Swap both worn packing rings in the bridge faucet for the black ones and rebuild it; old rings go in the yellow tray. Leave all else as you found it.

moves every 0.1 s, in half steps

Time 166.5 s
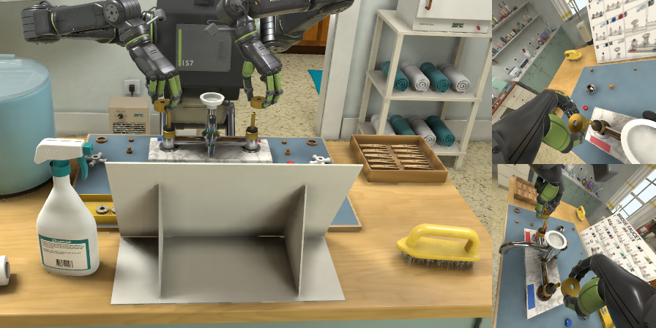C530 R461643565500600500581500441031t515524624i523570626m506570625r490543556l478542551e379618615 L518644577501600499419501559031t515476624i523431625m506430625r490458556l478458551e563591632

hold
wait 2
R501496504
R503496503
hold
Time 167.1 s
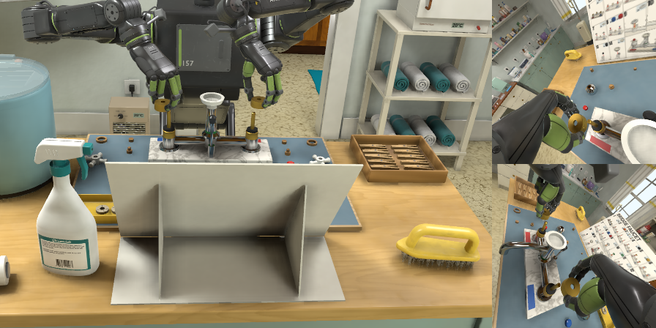C530 R462643565500600500581500441031t515524624i523570626m506570625r490543556l478542551e380618615 L519644577501600500419501559031t515476624i523431625m506430625r490458556l478458551e563591632

Lt501471490r500499499
R501498504
hold
R499498503500504500500
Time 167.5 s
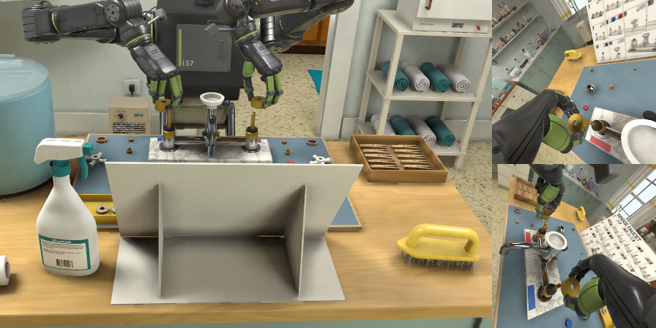C530 R462643566500600500581500441031t515524624i523570626m506570625r490543556l478542551e380618615 L519644577501600500420501559031t514476624i523431625m506430625r490457556l478458551e563591632

R499498503500518500500
R498496505500526500500
R498496507498518501500
hold
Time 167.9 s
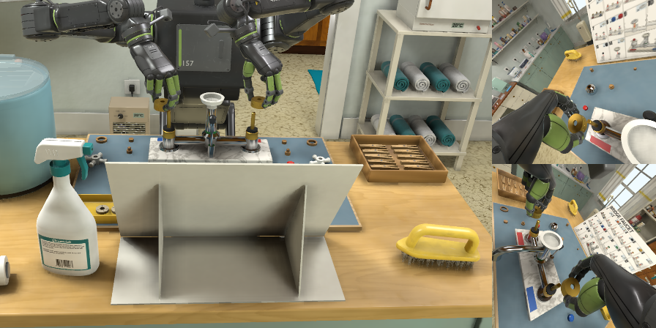C530 R461643566500600500573500431031t515524624i523570626m506570625r490543556l478542551e379616617 L519644577501600500420501559031t514476624i523431625m506430625r490457556l478458551e563591632

R503498501500502500500
hold
R501498502
hold
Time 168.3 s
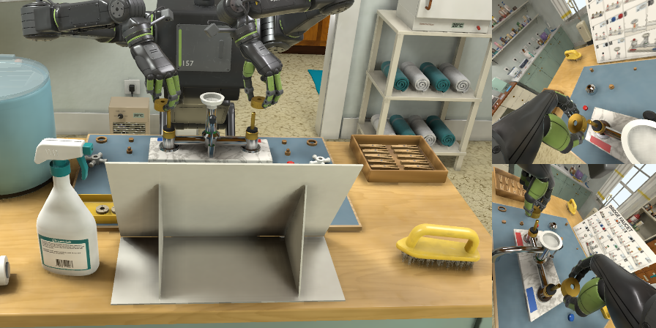C530 R462643566500600500572500430031t515524624i523570626m506570625r490543556l478542551e379616616 L519644577501600500420501559031t514476624i523431625m506430625r490457556l478458551e563591632

Re499480509
Re499462515
Re501458516
R503496503e503460516
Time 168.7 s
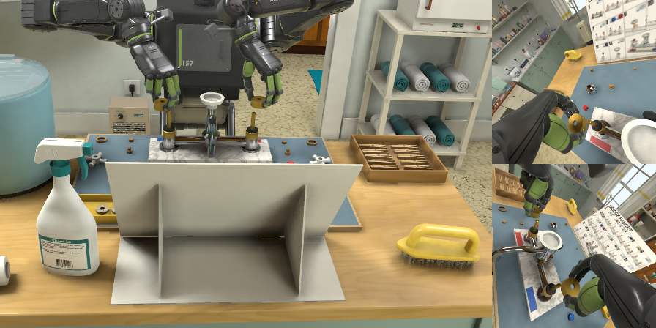C530 R461643566500600500572500430031t515524624i523570626m506570625r490543556l478542551e378610619 L519643577501600500419501559031t514476624i523431625m506430625r490457556l478458551e563591632

Re505462515
R501496502
hold
hold
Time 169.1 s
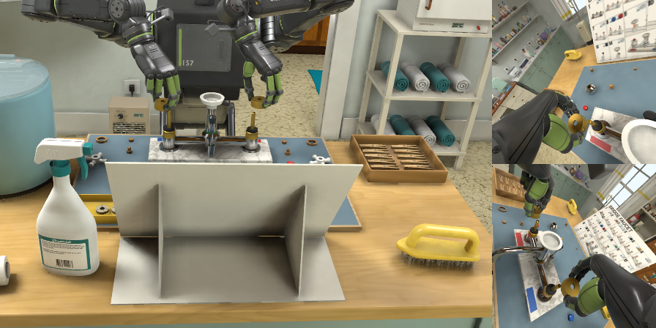C530 R461643566500600500572500431031t515524624i523570626m506570625r490543556l478542551e379605621 L519644577501600500420501559031t514476624i523431625m506430625r490457556l478458551e563591632

Rt502528491m500487496
hold
hold
R505498509e503492503 L494498496
